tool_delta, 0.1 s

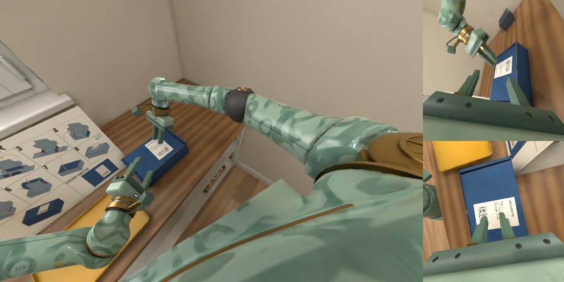R -230 479 371, -27 90 -33, -77 1 64, 26. L -225 431 212, 3 26 96, 28 92 -26, 59. Base. Camera 1407, 0 80 60, 100 0 0

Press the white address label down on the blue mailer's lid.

R501503533499500500474 L500500500 B500500500
